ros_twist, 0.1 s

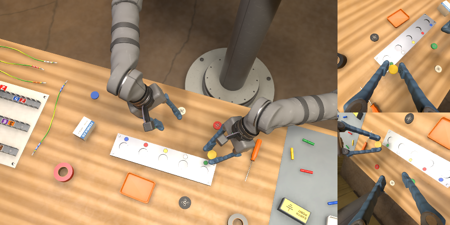R 645 -4 134, -17 40 -90, 81 -47 -36, 51. L 649 163 76, 44 -29 -85, -59 -80 -3, 29. Camera 945 208 1147, -29 -21 -93, -55 83 -1

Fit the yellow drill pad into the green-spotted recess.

right_twist: {linear: {x: 0.018, y: -0.220, z: 0.000}, angular: {x: 0.09, y: -0.25, z: 0.47}}
right_gripper: {position: 0.048}
left_twist: {linear: {x: 0.031, y: 0.024, z: -0.084}, angular: {x: -0.03, y: -0.04, z: 0.10}}
left_gripper: {position: 0.025}
